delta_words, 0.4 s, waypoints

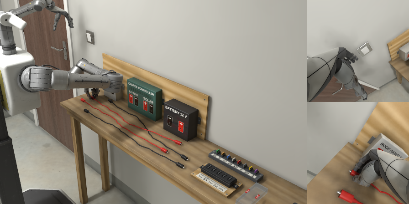R -390 981 1998, 0 100 7, 75 -4 66, 10, tips 16 37 134, 26 63 136, 7 64 135, -10 44 65. L -580 581 2202, 0 100 0, -73 0 -69, 104, tips 9 10 133, 25 -112 135, 6 -113 135, -11 -113 131. Base. Camera 1859, 0 45 89, 100 -1 0

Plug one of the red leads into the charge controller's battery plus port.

R right 15 up 38 near 15 cw 5 close 10t503527489i497486495m499486494r500501496 L right 1 tipaway 0 B500501500
